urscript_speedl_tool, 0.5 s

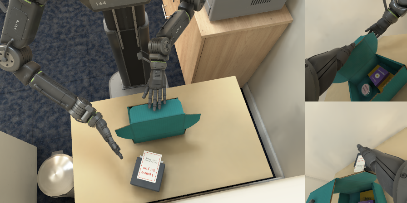R -132 864 236, 99 13 2, -2 29 -96, 25, tips 47 87 62, 22 120 81, 3 129 86, -15 122 82, -33 101 74. L -28 872 396, -8 92 -37, 4 38 93, 25, tips 47 -87 62, 22 -120 81, 3 -130 84, -15 -123 80, -34 -104 71. Base. Camera 1051, -3 92 39, 100 3 0

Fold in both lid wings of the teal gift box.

speedl(in_tool([-0.001, 0.000, 0.001, 0.00, 0.00, 0.00]), a=5) # right
rq_move(176) # right
set_thumb([0.000, 0.000, 0.000]) # right
set_index([0.000, 0.000, 0.000]) # right
set_middle([0.000, 0.000, 0.000]) # right
set_ring([0.000, 0.000, 0.000]) # right
set_little([0.000, 0.000, 0.000]) # right
speedl(in_tool([-0.050, -0.028, -0.105, 0.43, 0.48, -0.32]), a=5) # left
rq_move(178) # left
set_thumb([0.000, 0.000, 0.000]) # left
set_index([0.000, 0.000, 0.000]) # left
set_middle([0.000, 0.001, 0.001]) # left
set_ring([0.001, -0.001, 0.000]) # left
set_little([0.000, 0.000, 0.000]) # left
set_base([0.000, 0.000, 0.000])
